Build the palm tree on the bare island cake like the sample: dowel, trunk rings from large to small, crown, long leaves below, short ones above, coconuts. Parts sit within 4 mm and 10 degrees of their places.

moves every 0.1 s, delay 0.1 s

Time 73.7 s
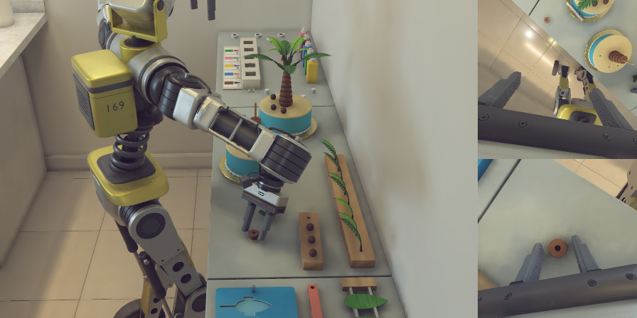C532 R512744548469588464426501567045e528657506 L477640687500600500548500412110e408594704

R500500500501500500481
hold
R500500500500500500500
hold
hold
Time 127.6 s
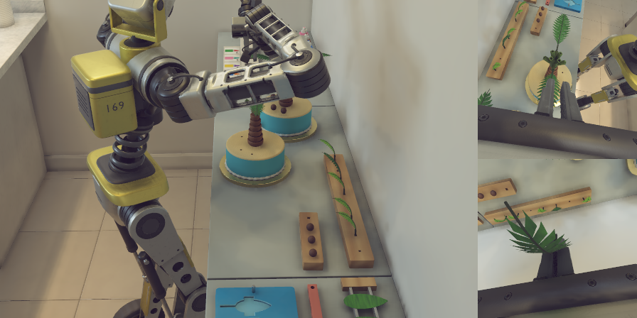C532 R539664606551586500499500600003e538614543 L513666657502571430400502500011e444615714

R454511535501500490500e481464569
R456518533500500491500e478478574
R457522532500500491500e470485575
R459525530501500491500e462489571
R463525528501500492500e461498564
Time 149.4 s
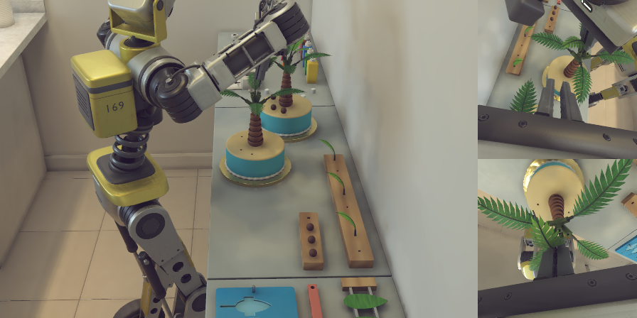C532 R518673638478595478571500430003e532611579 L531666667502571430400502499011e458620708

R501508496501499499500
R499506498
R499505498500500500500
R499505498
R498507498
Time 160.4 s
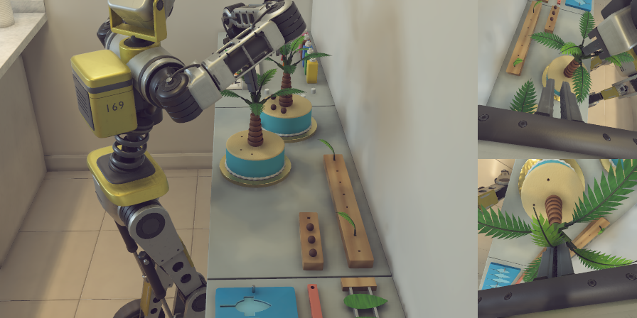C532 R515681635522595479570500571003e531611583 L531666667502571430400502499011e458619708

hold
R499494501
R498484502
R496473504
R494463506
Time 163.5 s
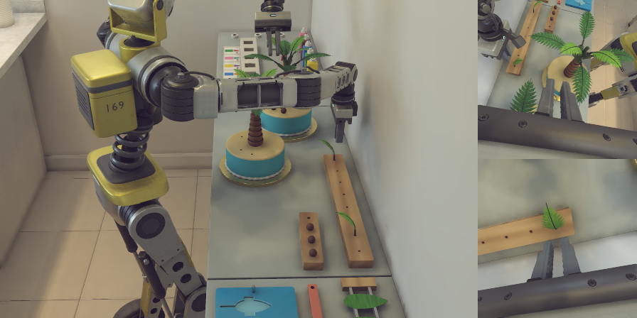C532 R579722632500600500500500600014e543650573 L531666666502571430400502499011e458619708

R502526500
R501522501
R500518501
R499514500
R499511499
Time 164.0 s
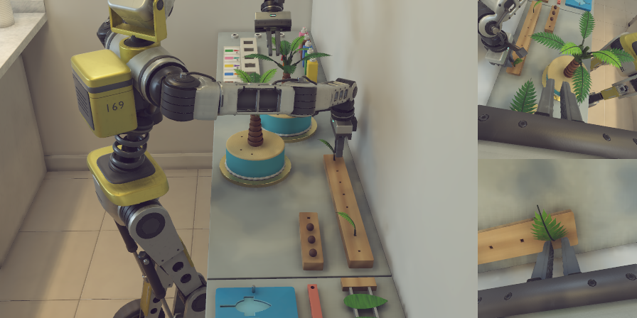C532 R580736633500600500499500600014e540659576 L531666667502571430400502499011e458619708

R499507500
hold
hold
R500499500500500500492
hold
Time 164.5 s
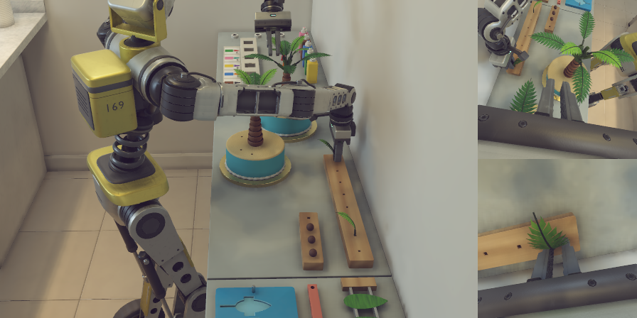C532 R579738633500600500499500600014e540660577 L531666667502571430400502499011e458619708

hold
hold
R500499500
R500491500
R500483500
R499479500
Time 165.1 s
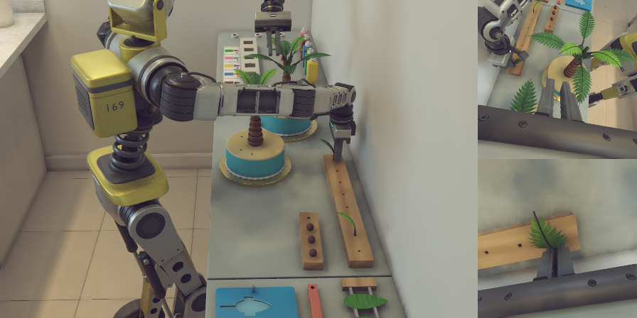C532 R579736633500600500499500600003e541657575 L531666667502571430400502499011e458619708

R499481500
R499489500
hold
hold
R501494507
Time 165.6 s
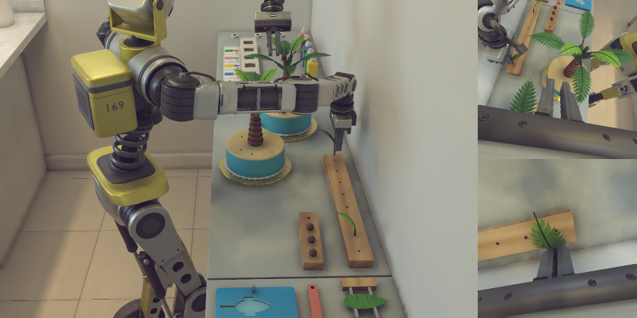C532 R579729633500600500500500600003e542654574 L531666667502571430400502499011e458619708

R502485512
R502467510
R501452503
R501443500
R500442500
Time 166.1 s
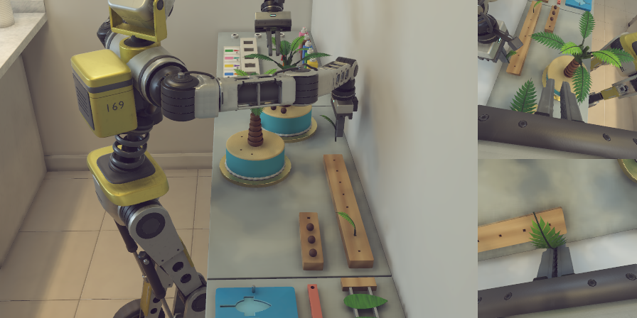C532 R580716636500600500500500600003e542648576 L531666667502571430400502499011e458619708

R500441500
R500441500
R500440500
R499441500
R497442500500499500500
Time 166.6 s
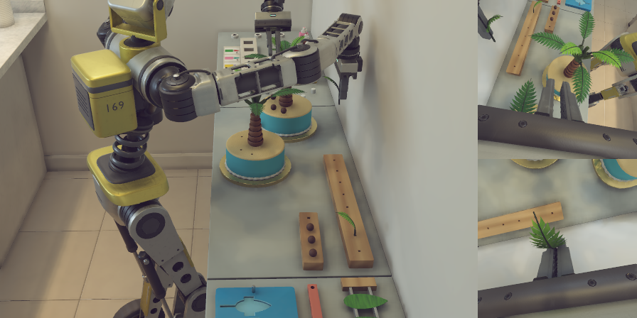C532 R580684636500600501500499600003e541633575 L531666666502571430400502499011e458619708

R492446499500497499500
R480465497500493497500
R468486495500489495500
R461499494501486495500
R454505494501484494500e504493469
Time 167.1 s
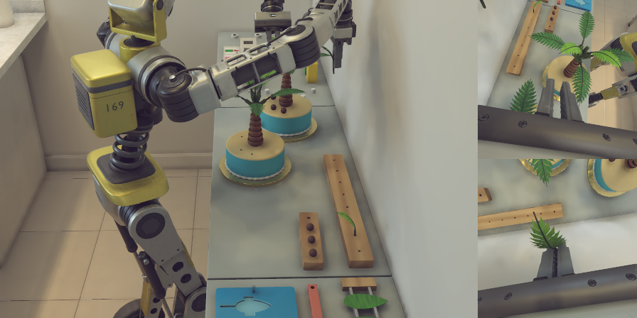C532 R569662635506600501487499599003e540621567 L531666666502571430400502499011e458619708

R448510494501482493500e502493472
R444513493502481493500
R443513493503481494500
R443512494504481494500
R443512495504481494500
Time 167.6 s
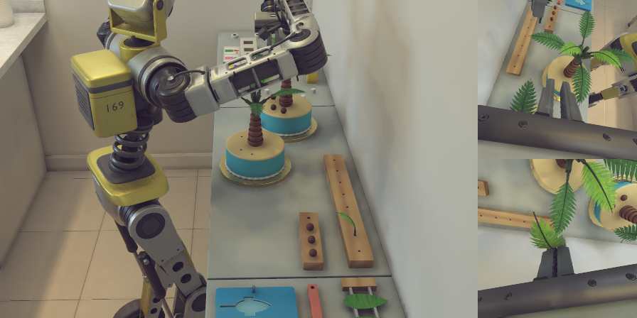C532 R541667632518598509455500589003e541619555 L531666666502571430400502499011e458619708

R445512495504481495500
R450510495504483496500
R462508496503487497500
R475505498502491498500
R488503499
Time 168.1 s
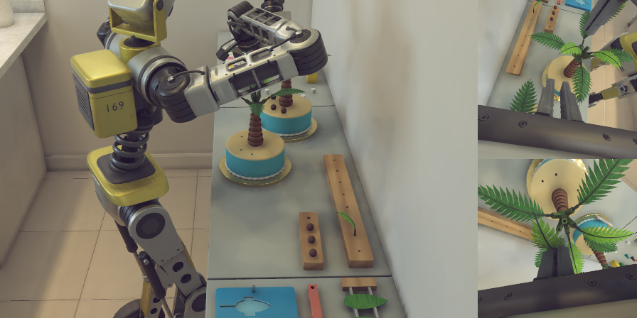C532 R516672629522595521431500572003e541618556 L531666666502571430400502499011e458619708

R496501500
Re499497500
hold
hold
R499505502
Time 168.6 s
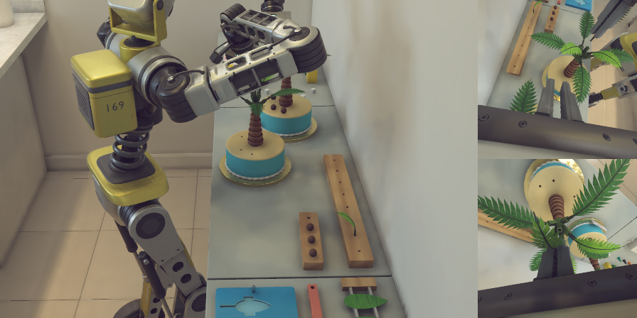C532 R514672629522595522429500571003e540617556 L531666667502571430400502499011e458619708

R498509505501499500500
R498509505
R500507502
R501506501
R502506501
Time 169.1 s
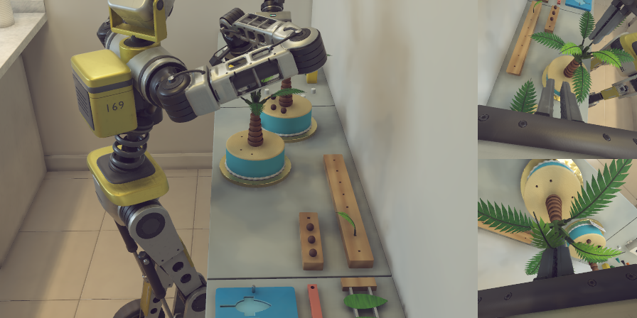C532 R514676631522595523429500570003e541619558 L531666667502571430400502499011e458619708

R502507502
R502507503
R502507503
R502507502
R502505501
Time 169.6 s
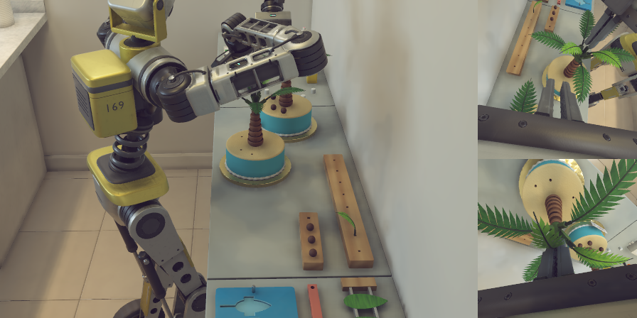C532 R515679632522595523429499570003e542621559 L531666667502571430400502499011e458619708

hold
hold
hold
hold
hold
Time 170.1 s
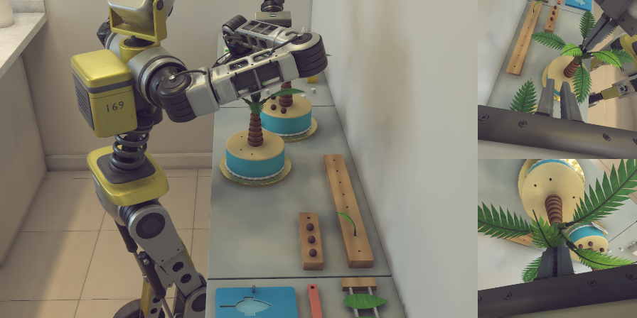C532 R515681632522595523429499570003e542622559 L531666667502571430400502499011e458619708

hold
R500499500500500500505
hold
hold
R499493499
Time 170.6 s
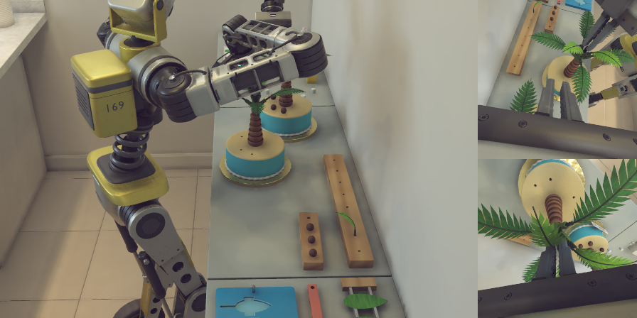C532 R515680632522595523429499570006e542622559 L531666667502571430400502499011e458619708

R497483497
R496471495
R495463493500500500507
R509479487499504501500
R531506478497508502500e503507471
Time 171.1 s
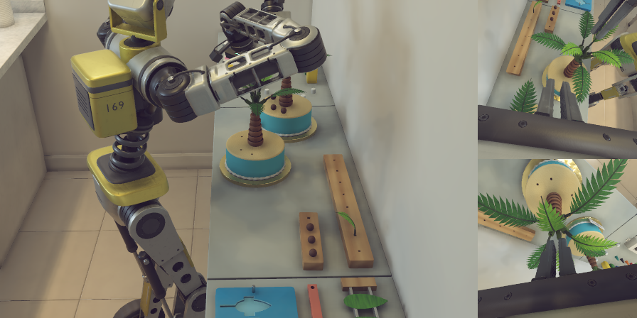C532 R513669630522595523429499570013e540616557 L531666667502571430400502499011e458619708

R546523472496510503500
R549527470497511503500
R548528469497511503500
R548528468497511504500
R546528466497512504500
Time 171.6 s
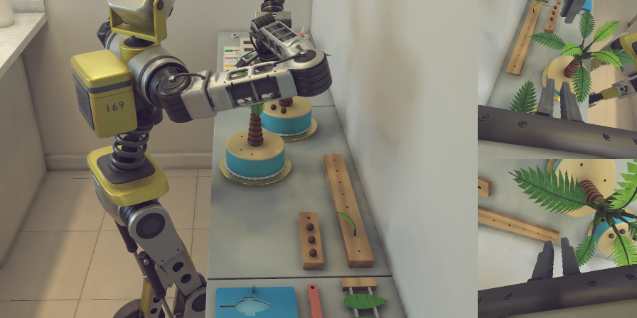C532 R537680614520597513444500583013e541628534 L531666667502571430400502499011e458619708

R543528463498512504500e493516468
R540527460498512503500
R538527458498511503500
R535528456498511504500
R533528454498511504500
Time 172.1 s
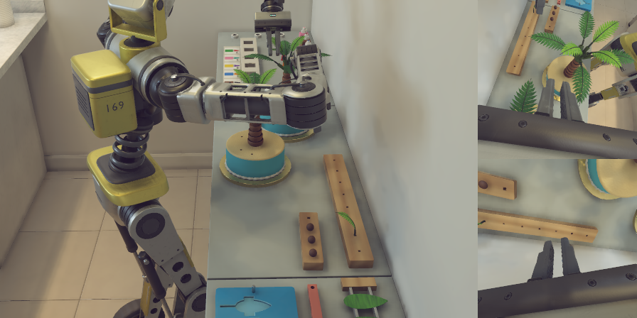C532 R558693595515599507461500592013e537635520 L531666667502571430400502499011e458619708

R529528452498512504500
R526528450498512504500
R522527448499511504500e486506480
R518526446499511504500
R515525447499511504500
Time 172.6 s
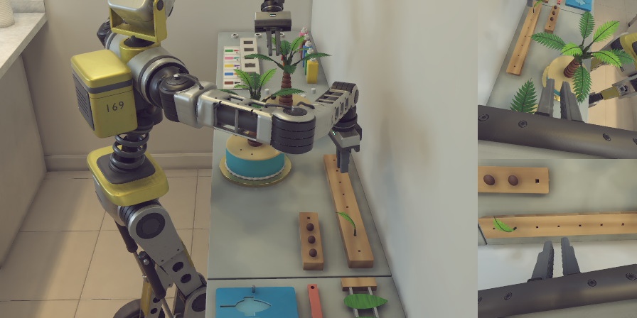C532 R572709568507600501482500598013e530642507 L531666667502571430400502499011e458619708

R513525448499511504500
R510520457500509503500
R507514470500506502500
R504507484499503501500
hold
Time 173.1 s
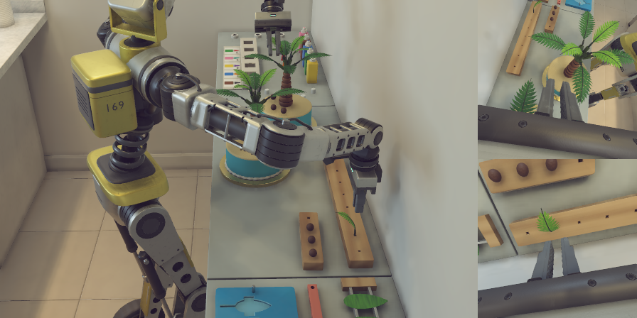C532 R578721543500600500500500600013e524645500 L531666666502571430400502499011e458619708

R500500499500500500500
hold
hold
R501508501
R503518502
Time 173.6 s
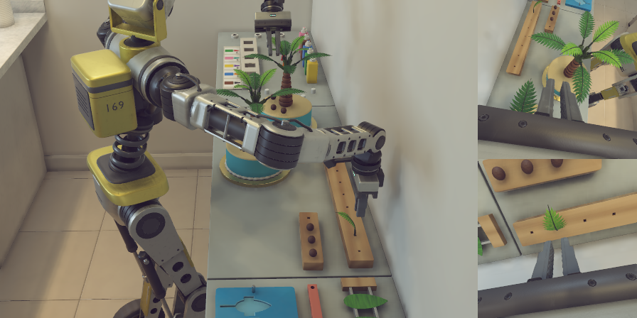C532 R578721542500600500500500600013e524645500 L531666666502571430400502499011e458619708

R504525501
R503526500
R502523501
R501519501
R500516500
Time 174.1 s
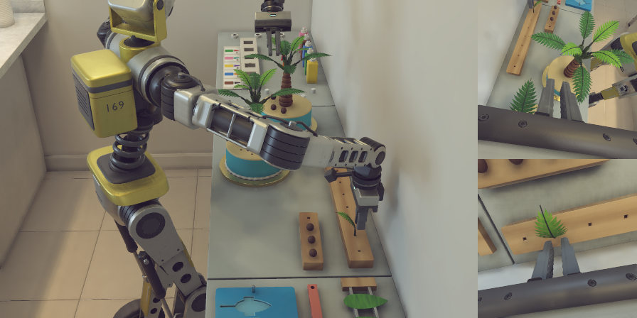C532 R580734543500600500500500600013e527648504 L531666666502571430400502499011e458619708

R498513499
R499508500
hold
hold
R500499500500500500493
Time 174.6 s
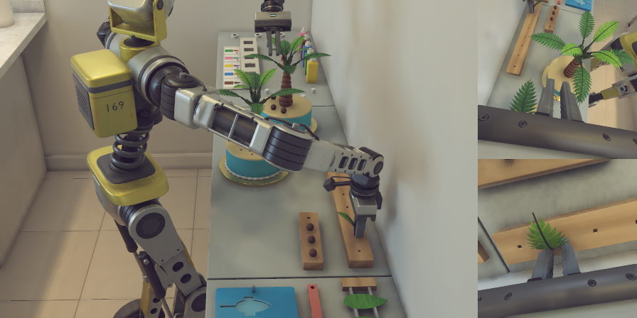C532 R580738543500600500500500600013e528650505 L531666667502571430400502499011e458619708

hold
R500500500
hold
hold
R500494500
R499485500
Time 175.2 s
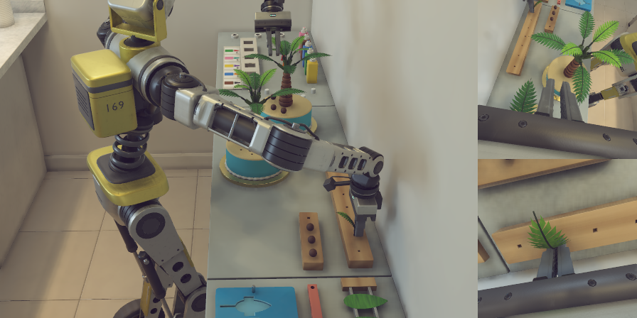C532 R580738543500600500500500600004e528649505 L531666667502571430400502499011e458619708

R499479500
R499479500
R500486500
hold
hold
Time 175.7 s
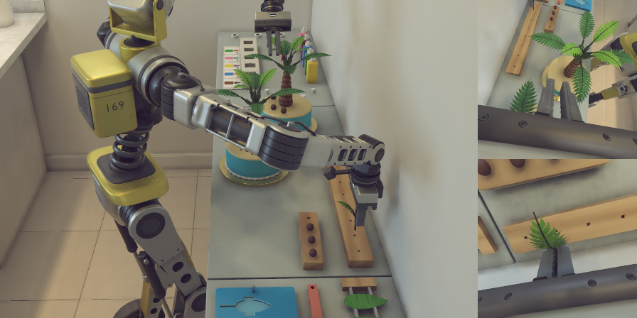C532 R579729543500600500500500600003e526647502 L531666667502571430400502499011e458619708

R500500500
hold
R498499502500503500500
R494495508500511499500
R490489516500521498500
R485483524499531498500e500494499
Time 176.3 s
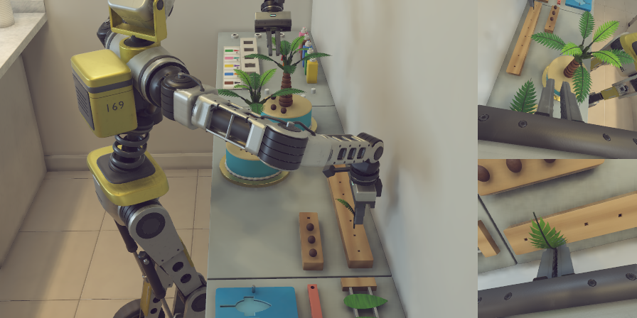C532 R578728545501600500511500599003e525647502 L531666666502571430400502499011e458619708

R480480530499539497500e504493503
R478479533498543497500e505493506
R478478533498545497500e508495510
R478478532498546498500e511495514
R477478532497545498500e514492519
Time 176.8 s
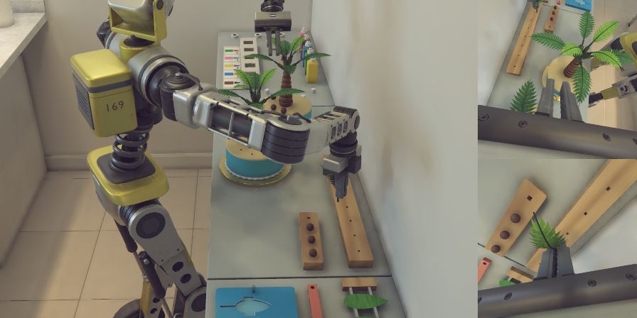C532 R568718560505600495570500572003e527644504 L531666667502571430400502499011e458619708

R476478533497545499500
R476478533497545499500
R476479533497545500500
R476479533496545500500
R476478533496545501500
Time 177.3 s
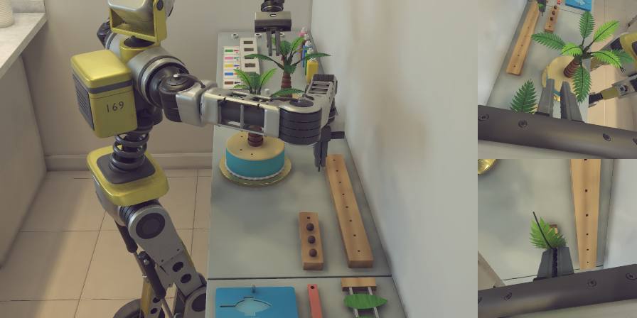C532 R554705579498599487599500488003e538639520 L531666666502571430400502499011e458619708

R476478533497545502500e511488530
R475478533497545502500e509488528
R475478534497545502500e507488527
R475478535498545503500e505490523
R476478535499545503500e503489520
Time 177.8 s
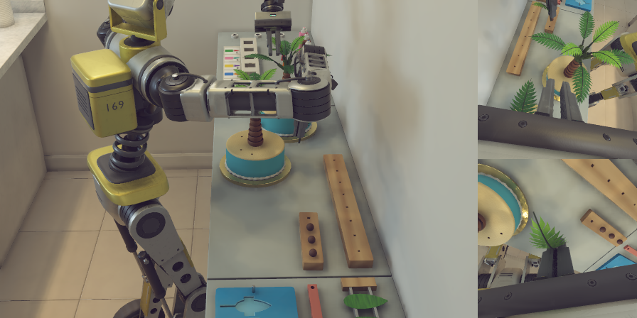C532 R543694596485598487565500424003e542634532 L531666666502571430400502499011e458619708

R476478536499545504500e502489519
R476478536499545504500e501488517
R476478537500545504500e499485515
R477478536501544504500e498485513
R478479535501543503500
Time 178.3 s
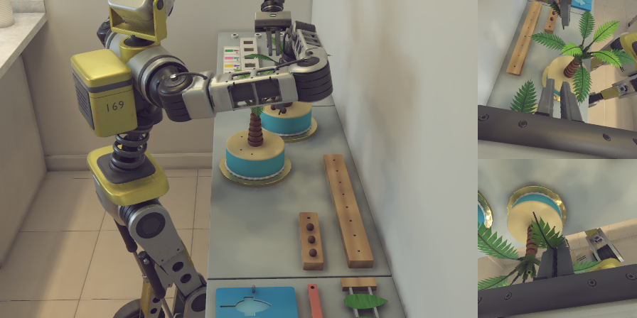C532 R529681618474596506479500402003e543626543 L531666667502571430400502499011e458619708

R480480533501540503500
R485485525501531503500
R491490517501521502500
R496495508501510501500
hold
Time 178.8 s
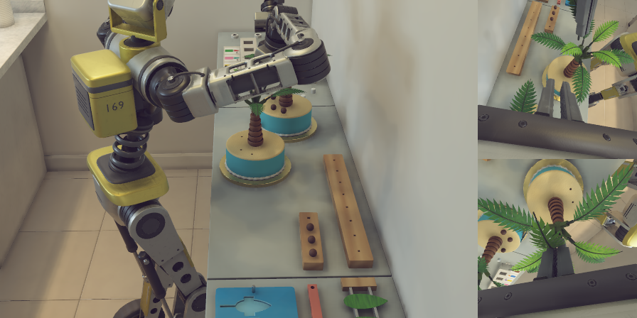C532 R521673631477595521431500427003e541620548 L531666667502571430400502499011e458619708

hold
R500501499500500500500
hold
hold
R499502499
R497505499
